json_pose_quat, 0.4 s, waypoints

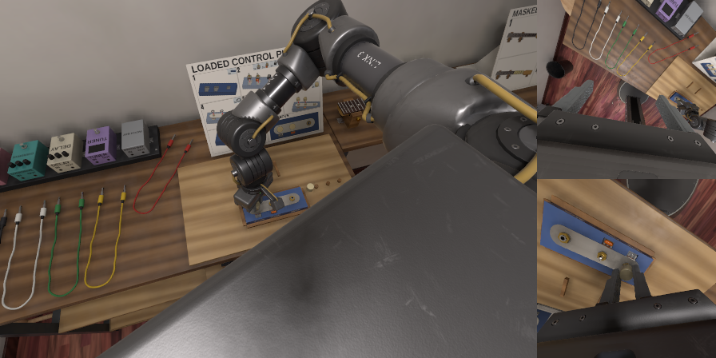R 373 -186 71, 0 0 -100, -36 93 0, 21. L 577 261 500, 0 0 -100, 0 -100 0, 110. Head -36 60. Camera 104 -39 747, 40 -29 -87, -58 -81 0
{"right": {"position": [0.373, -0.186, 0.071], "rotation": [0.001, 0.185, -0.983, 0.000], "gripper": 0.021}, "left": {"position": [0.577, 0.261, 0.500], "rotation": [0.000, 1.000, 0.000, 0.000], "gripper": 0.110}, "head": [-0.621, 1.051]}

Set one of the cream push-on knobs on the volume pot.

{"right": {"position": [0.373, -0.186, 0.066], "gripper": 0.036}}
